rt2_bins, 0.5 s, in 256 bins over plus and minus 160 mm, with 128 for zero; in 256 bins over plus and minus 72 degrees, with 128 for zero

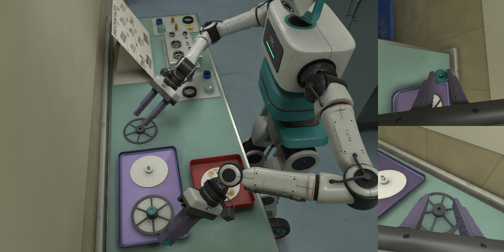R 623 53 948, 70 44 -56, 53 -85 0, 56. L 536 550 980, 70 36 -62, 62 13 77, 27. Camera 497 879 1813, -5 -66 -75, -100 8 0

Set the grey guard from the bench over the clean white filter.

0 136 133 101 128 128 128 144 128 128 128 128 128 128 219
